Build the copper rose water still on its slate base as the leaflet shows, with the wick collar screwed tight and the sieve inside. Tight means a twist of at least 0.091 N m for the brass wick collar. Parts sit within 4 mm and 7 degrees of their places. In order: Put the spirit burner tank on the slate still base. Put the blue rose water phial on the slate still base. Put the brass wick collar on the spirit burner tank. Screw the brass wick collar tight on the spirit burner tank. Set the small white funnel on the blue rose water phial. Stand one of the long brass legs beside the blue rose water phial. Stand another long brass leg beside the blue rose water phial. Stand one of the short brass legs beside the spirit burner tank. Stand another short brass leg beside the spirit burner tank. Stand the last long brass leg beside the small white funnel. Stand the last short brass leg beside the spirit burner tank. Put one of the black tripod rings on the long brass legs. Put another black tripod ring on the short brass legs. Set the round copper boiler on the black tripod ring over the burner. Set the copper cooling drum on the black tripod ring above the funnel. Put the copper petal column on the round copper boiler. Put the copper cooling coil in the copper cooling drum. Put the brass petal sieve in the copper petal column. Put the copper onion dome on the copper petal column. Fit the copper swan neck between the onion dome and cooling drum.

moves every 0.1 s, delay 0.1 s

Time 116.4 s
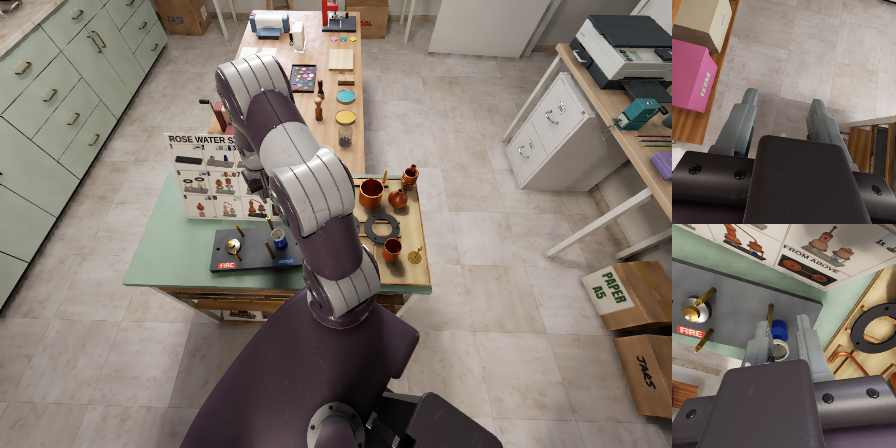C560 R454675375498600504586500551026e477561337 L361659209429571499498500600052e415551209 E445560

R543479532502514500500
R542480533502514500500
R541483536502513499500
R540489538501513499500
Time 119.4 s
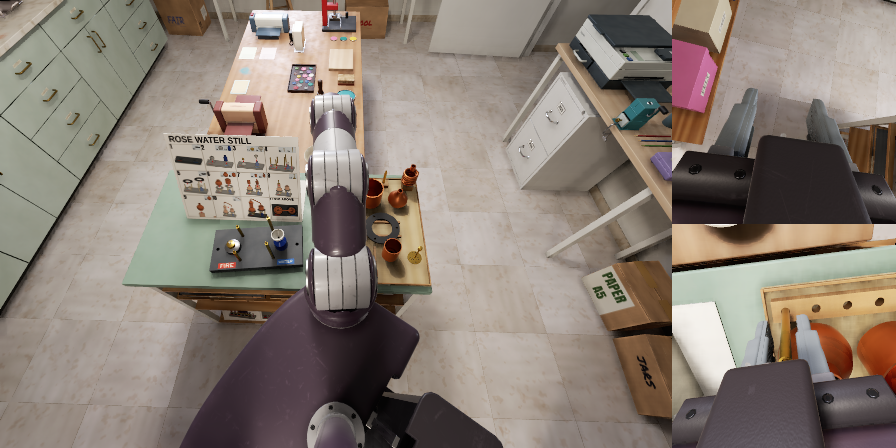C560 R498699421499599511600500505026e502595363 L361659209429571499498500600052e414551209 E445560

R501498498500500500474
hold
R500499499
hold
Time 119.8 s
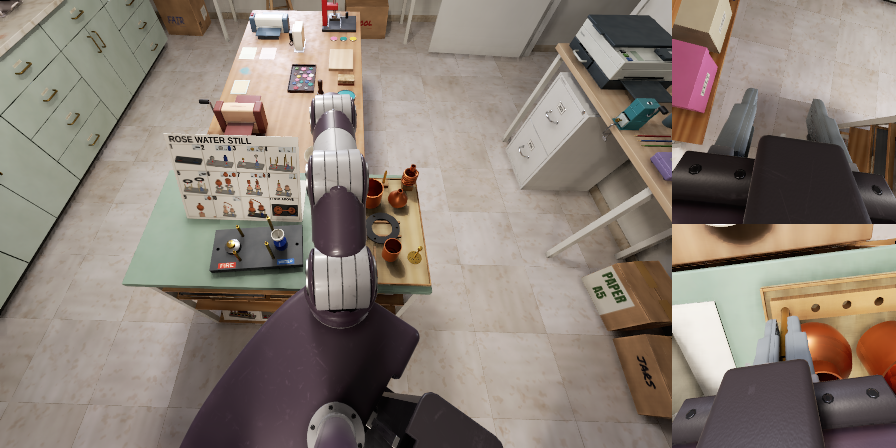C560 R498699421500599511600500505009e502595363 L361659209429571499498500600052e414551209 E445560

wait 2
R500485499
R500470498
R498456493500499500500
R496450486
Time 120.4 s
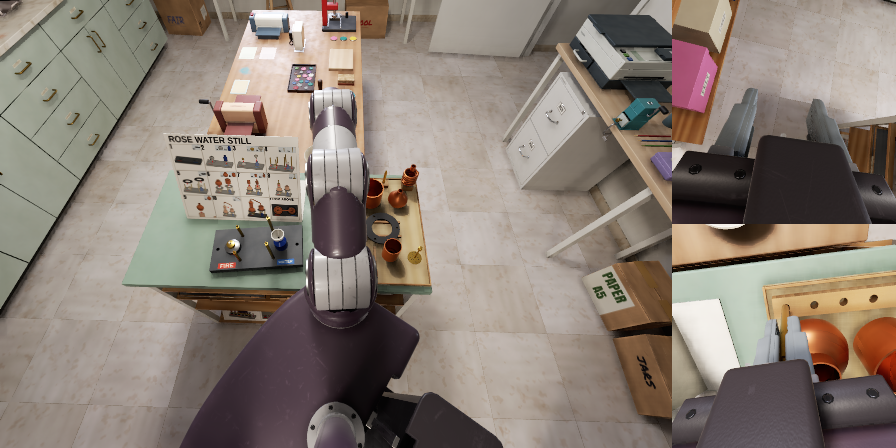C560 R498691421500599511600500505009e502586360 L361659208429571499498500600052e414551209 E445560

R490453474500498500500
R485462463499496500500
R481476454499494500500
R479489448499493500500
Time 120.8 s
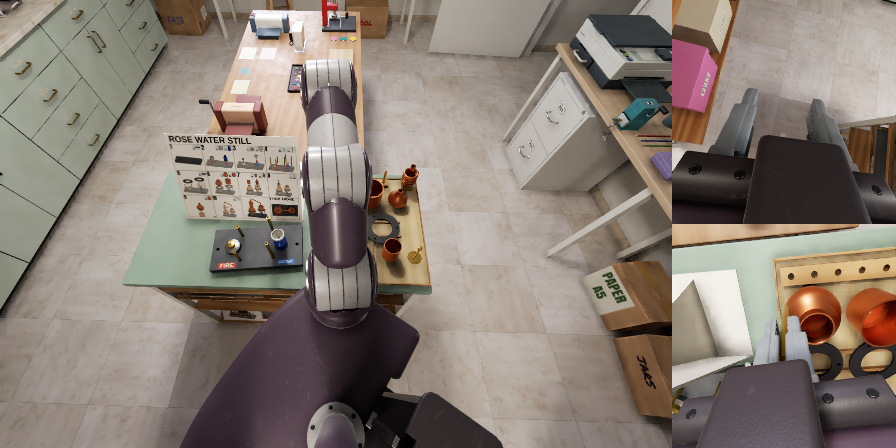C560 R494675412499599512600500509009e500571353 L361659209429571499498500600052e414551209 E445560

R479500446499493500500
R479506448499493500500
R480512449499492500500
R480517449499490501500
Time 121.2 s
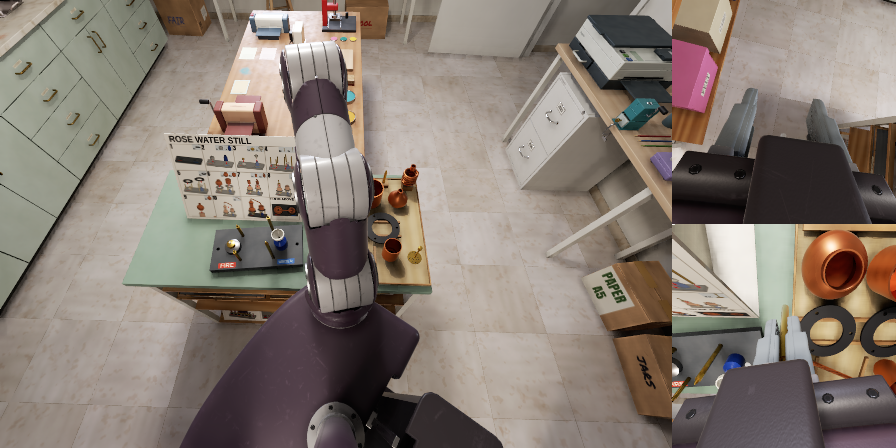C560 R485673390498599512598499519009e495560342 L361659209429571499498500600052e415551209 E445560

R480520451499490501500
R480521450499489500500
R480522450499488500500
R481521453499488501500
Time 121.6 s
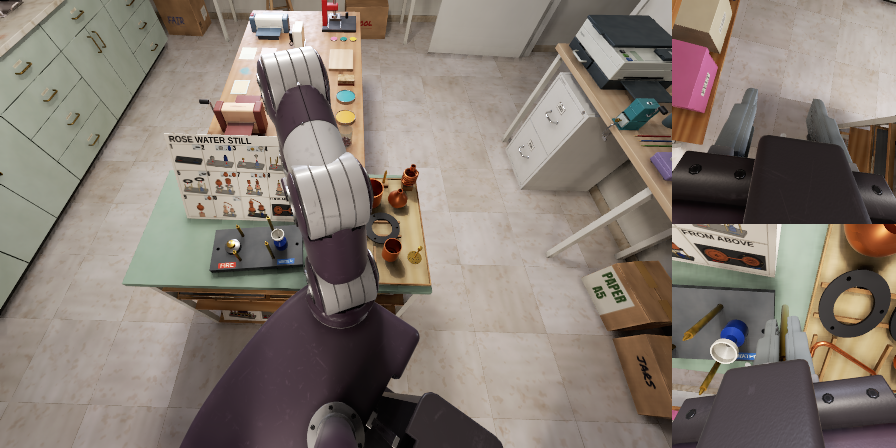C560 R475683366496599511593499536009e486562336 L361659209429571499498500600052e415551209 E445560

R486520464499490501500
R491519476500493500500
R495512487
R498503495500499500500
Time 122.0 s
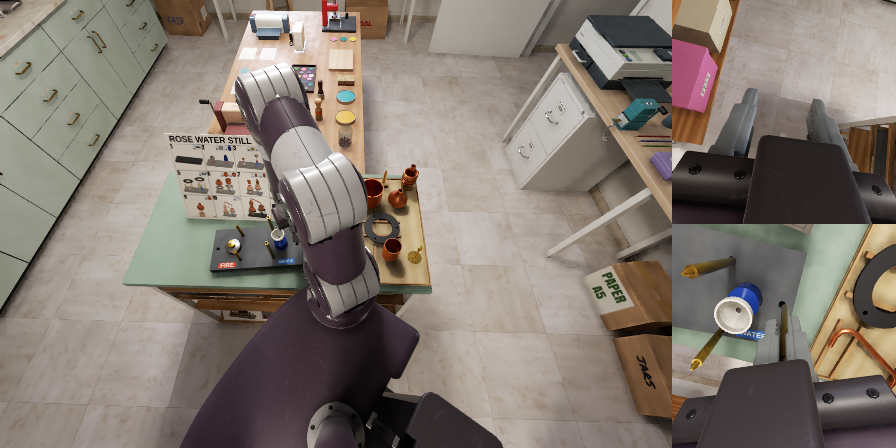C560 R470691354495599510588500547009e480566336 L361659209429571499498500600052e415551210 E445560

R500499499
hold
hold
hold
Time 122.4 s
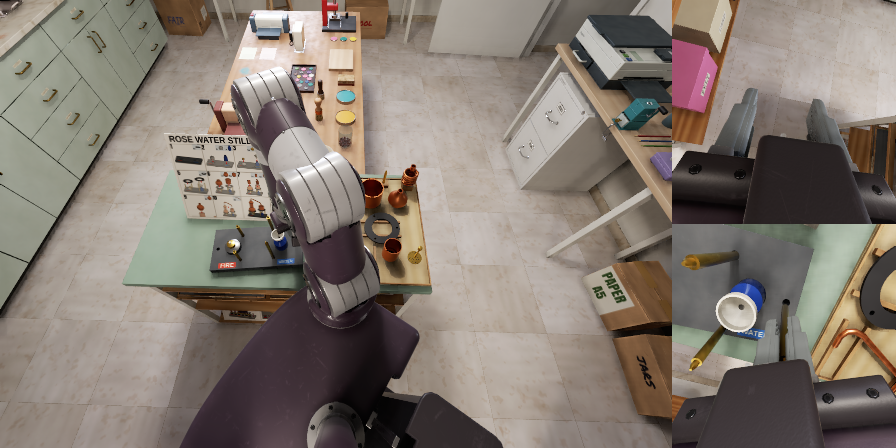C560 R470692353495599510588500548009e479566336 L361659209429571499498500600052e415551209 E445560

hold
R501500500
hold
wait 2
R501503502
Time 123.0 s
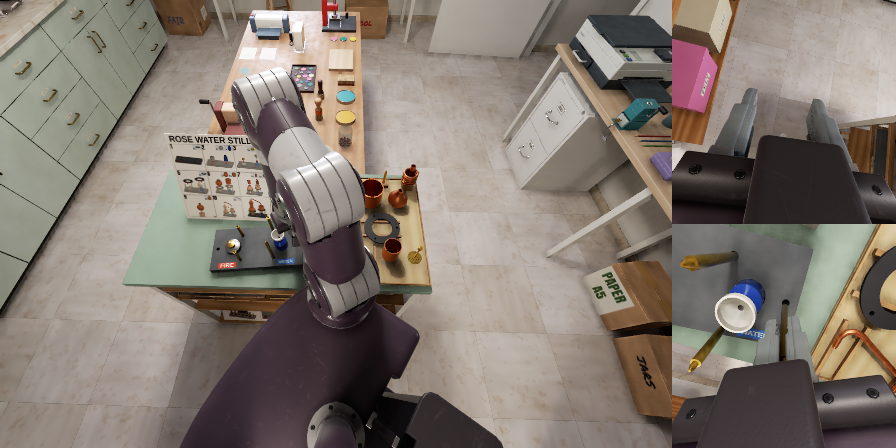C560 R470692353495599510588500548009e479567336 L361659209429571499498500600052e415551209 E445560

R500507503499500500500
R500509502
R501509500
R501509500
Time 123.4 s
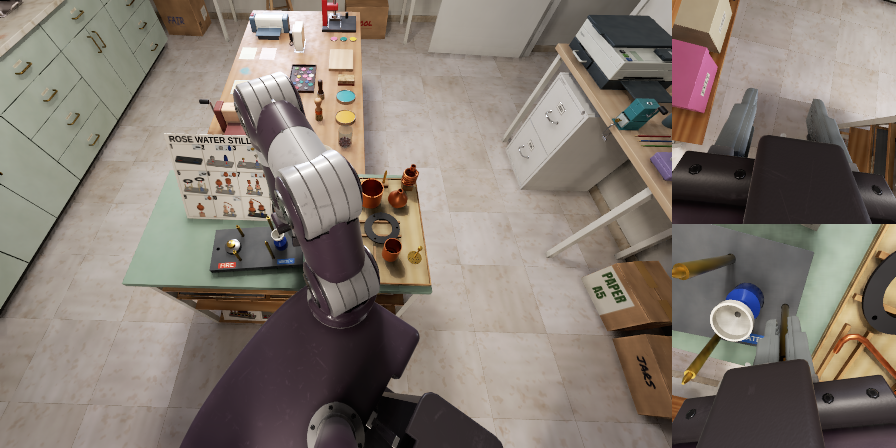C560 R470696354495599509588500547009e479569338 L361659209429571499498500600052e415551209 E445560

R501509499
R500505499
hold
hold
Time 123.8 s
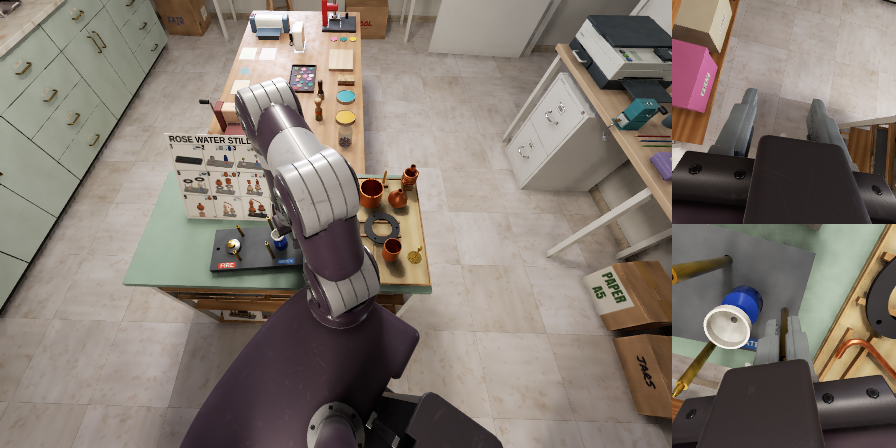C560 R469699354495599509588500547009e478573339 L361659209429571499498500600052e414551210 E445560

hold
R501502500500500500514
hold
hold
